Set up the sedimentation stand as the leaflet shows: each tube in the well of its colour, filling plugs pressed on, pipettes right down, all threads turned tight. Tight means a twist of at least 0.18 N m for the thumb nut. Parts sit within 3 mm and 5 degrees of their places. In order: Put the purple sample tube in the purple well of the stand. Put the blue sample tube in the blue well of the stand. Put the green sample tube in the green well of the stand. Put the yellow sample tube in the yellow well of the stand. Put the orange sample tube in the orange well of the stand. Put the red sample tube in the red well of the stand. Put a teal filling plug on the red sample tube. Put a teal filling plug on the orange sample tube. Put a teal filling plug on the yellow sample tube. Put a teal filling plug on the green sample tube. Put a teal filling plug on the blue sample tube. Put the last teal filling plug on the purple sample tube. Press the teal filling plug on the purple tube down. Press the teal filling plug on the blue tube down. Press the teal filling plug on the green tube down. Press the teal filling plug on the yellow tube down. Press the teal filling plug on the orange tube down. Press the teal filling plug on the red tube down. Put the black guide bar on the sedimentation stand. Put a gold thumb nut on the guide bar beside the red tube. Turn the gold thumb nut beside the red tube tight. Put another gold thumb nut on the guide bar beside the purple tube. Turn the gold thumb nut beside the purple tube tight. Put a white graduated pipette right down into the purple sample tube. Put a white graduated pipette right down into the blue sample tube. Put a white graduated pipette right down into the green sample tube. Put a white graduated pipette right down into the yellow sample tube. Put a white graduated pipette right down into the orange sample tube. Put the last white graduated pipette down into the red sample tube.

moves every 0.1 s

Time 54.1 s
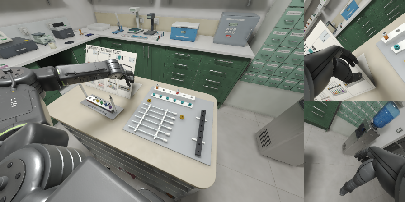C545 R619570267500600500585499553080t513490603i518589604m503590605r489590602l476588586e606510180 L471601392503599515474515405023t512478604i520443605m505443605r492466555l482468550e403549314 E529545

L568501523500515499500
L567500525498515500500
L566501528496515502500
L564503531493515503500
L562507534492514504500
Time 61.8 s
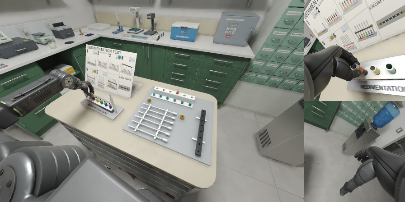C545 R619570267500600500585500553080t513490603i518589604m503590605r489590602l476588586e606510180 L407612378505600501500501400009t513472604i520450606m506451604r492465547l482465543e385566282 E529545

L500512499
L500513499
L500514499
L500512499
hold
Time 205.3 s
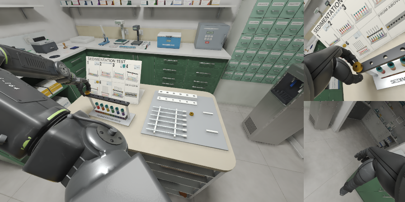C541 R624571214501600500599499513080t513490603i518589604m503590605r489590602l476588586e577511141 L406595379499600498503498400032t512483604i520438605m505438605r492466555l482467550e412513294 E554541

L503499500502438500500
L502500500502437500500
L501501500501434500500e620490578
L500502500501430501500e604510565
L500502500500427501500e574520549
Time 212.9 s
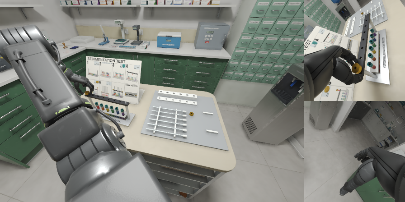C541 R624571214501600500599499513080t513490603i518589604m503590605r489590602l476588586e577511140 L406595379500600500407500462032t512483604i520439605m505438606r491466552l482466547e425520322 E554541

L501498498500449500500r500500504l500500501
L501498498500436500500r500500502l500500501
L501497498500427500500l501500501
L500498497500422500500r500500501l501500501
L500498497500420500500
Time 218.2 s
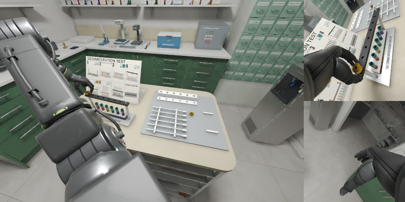C541 R624571214501600500599499513080t513490603i518589604m503590605r489590602l476588586e577511140 L406595379500600500417500445032t512483604i520438606m505438605r492467555l482467548e425517320 E554541

L501498498500436500500
L501498497500431500500
L500499498501428500500e528463485
L500499497500428500500
L500499497500427500500
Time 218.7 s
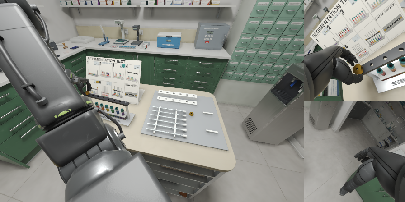C541 R624571214501600500599499513080t513490603i518589604m503590605r489590602l476588586e577511141 L406594380501600500497500400032t512483604i520438606m505438605r492467555l482467550e433502313 E554541

L500500497499429500500
L501500497500439501500
L501500497500450501500
L501499499500460501500e577508546
L500500499500473500500
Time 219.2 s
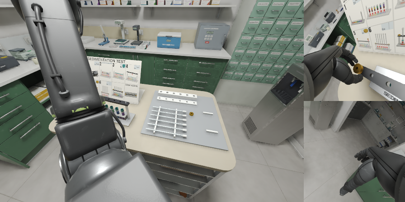C541 R624571214501600500599499513080t513490603i518589604m503590605r489590602l476588586e577511141 L406594379500600500566500425032t512483604i520438606m505438605r492467555l482467550e452497320 E554541

hold
L500501500500494500500
hold
L498499498
hold
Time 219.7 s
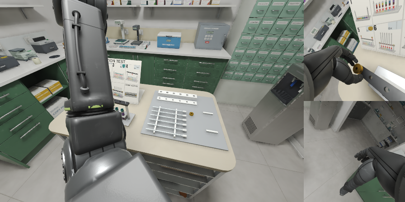C541 R624571214501600500599499513080t513490603i518589604m503590605r489590602l476588586e577511140 L406594379500600500573500431032t512483604i520438606m505438605r492467555l482467550e463500327 E554541

hold
L501501499t500498500i500504500m500502500
L500502499t500495500i500506500m500505500
Li500506500m500505500
Lt500496500i500506500m500505500
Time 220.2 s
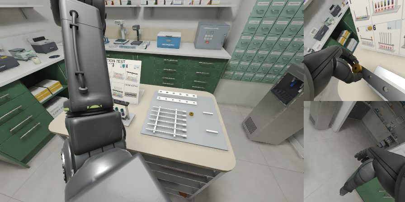C541 R624571214500600500599500513080t513490603i518589604m503590605r489590602l476588586e576511140 L406595379500600500573500431023t512479604i520443606m505443605r492467555l482467550e462500326 E554541

Lt500496500i500502499m500505500
L500500499500501500500t500501500i500502499m500501500
L500500498500509500500t501496499i500504499m500502499l500500499
L499500498500520500500t501492498i499506499m500503498r500500498l500500498
L499500498500535500500
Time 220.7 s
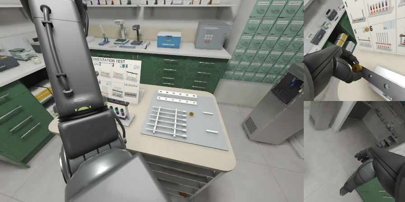C541 R624571214500600500599500513080t513490603i518589604m503590605r489590602l476588586e576511140 L406595379500600500564500423020t513477604i520445606m505445605r492467554l482467549e453497321 E554541

L499500498500546500500t500492498m500504498r500500497l500500498
L499500499500554500500t499493498m500503499l500500498
L500500499500558500500t499492498i499507498r500500498
L500500499500560500500t499491498m500504499r500500498l501500498
L499500498500561499500t499489497r500500498
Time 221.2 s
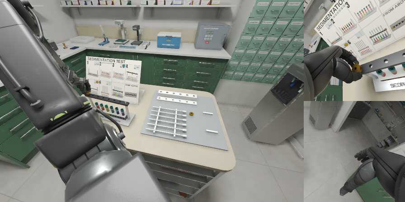C541 R624571214500600500599500513080t513490603i518589604m503590605r489590602l476588586e577511141 L406595380499600500494500400019t513478604i520446605m505446605r492467551l483467546e432501311 E554541

L499500498500561499500t500489497r500500498l500500498
L499500498500561499500r500500498l500500498
L499500498500561500500e476536513
L499500498500560500500
L498500498499557500500r499499499l500499499
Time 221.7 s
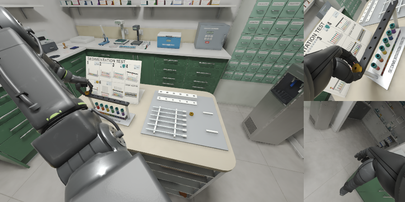C541 R624571214500600500599500513080t513490603i518589604m503590605r489590602l476588586e577511140 L406595380500600501422501438019t513477604i520446605m505445605r492467549l482467544e423513314 E554541

L498500498499550500500
L499500498499535500500
hold
Lt499491498r500499499l500499499
hold
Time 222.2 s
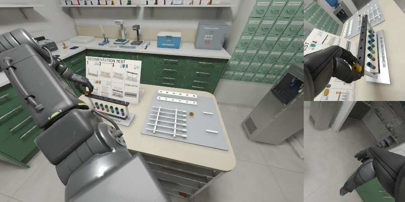C541 R624571214500600500599500513080t513490603i518589604m503590605r489590602l476588586e577511140 L406595379500600500404500472019t513477604i520445605m505445605r492466547l482465543e421523320 E554541

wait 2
Lt500495499i500503499m500503499
Lt501500500i500500501m500501500
L499499499t500501500i500499500m500499500
Lt500502500i500499500m500498500
Lt500502500i500498499m500498500
Lt500503500i500497500m500497500
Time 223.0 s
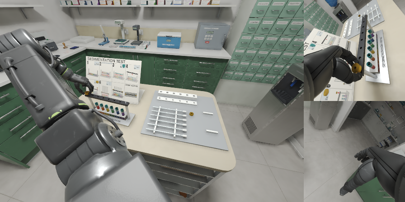C541 R624571214501600500599500513080t513490603i518589604m503590605r489590602l476588586e577511140 L406595379500600500404500472024t512479604i520442605m505442605r492465547l482465542e421523320 E554541

Lt500504500i499495500m500495500r500501502l500502502
Li500496500m500497500r500501505l500502505
Lr500501504l500501503
Ll500500502
L500499499500493500500r500499503l500500501
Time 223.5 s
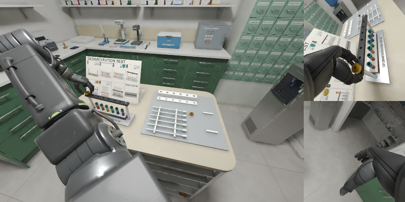C541 R624571214501600500599499513080t513490603i518589604m503590605r489590602l476588586e577511140 L406595379500600500404500472032t512482604i520438605m505438605r492467551l482467546e421523320 E554541

L500498499500482500500
L500498499500466500500r500499503l500500501
L500497498501451500500r500500502l500500501
L501497498501439500500l501500501
L501497497500432500500l501500501
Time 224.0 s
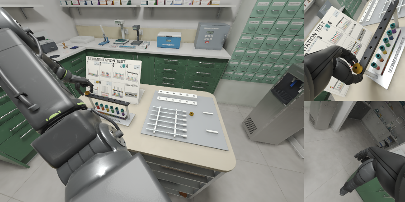C541 R624571214501600500599499513080t513490603i518589604m503590605r489590602l476588586e577511140 L406595380500600500434500425032t512482604i520438605m505438605r492466555l482467548e423513314 E554541

L501498497500429500500l500500501
L500499498500428501500l500500501
L500499498500427501500l500500501
L500499497500427501500
L500500497500433500500
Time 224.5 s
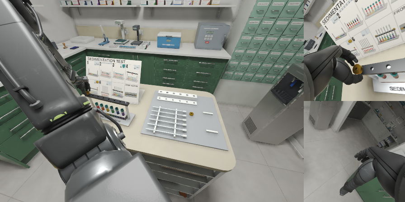C541 R624571214501600500599499513080t513490603i518589604m503590605r489590602l476588586e577511141 L406594380500600500527500404032t512482604i520438605m505438605r492466555l482467549e434499310 E554541

L500500497500444500500l500500501
L500500498500454501500
L500500499500465501500e582511550
L500500500500478501500
hold
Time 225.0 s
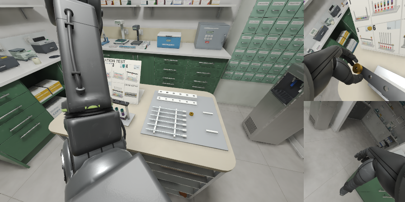C541 R624571214500600500599500513080t513490603i518589604m503590605r489590602l476588586e576511140 L406595379500600500573500432032t512482604i520438605m505438605r492466555l482467550e460499325 E554541

hold
hold
L499500498
hold
hold
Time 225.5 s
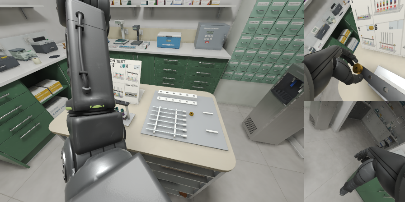C541 R624571214500600500599500513080t513490603i518589604m503590605r489590602l476588586e577511140 L406595379500600500574500433032t512482604i520438605m505438605r492466555l482467550e464500328 E554541

hold
L499501499t500496501i500506500m500505500
hold
L499501499t500496500i500506500m500505500
Lt500494500i500505500m500505500
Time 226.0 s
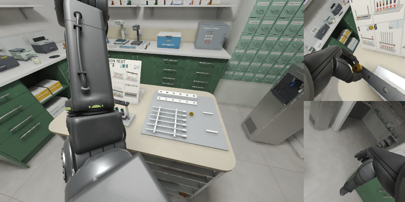C541 R624571214500600500599500513080t513490603i518589604m503590605r489590602l476588586e576511140 L406595379500600500574500433023t512479605i520443606m505444605r492466555l482467550e463500327 E554541

Lt501496499i500502499m500502499
L500500499500501500500t501492498i499504499m500503499r500500498l501500498
L499500499500509500500t501492498
L499500499500520500500t501491498i499505499m500504499r500500498
L499500499500534499500i499506499r500500498l500500498
L498500499500546499500r500500498
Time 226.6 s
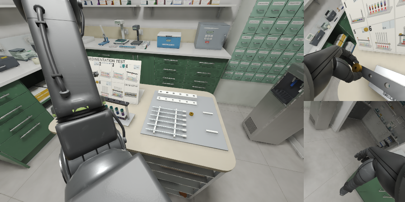C541 R624571214500600500599500513080t513490603i518589604m503590605r489590602l476588586e576511140 L406595379500600499561500421020t513477605i520444606m505445605r492466553l482467548e448497318 E554541

L499500499500554500500t500491498r500500498l500500498e436511461
L500500499501558500500t500490497r500500498l500500498
L500500499501560500500t499488497r500500498
L499501498500561500500t500487496i500506498m500504498r500500498l500499498e468524495
L499500498500561500500r500500498
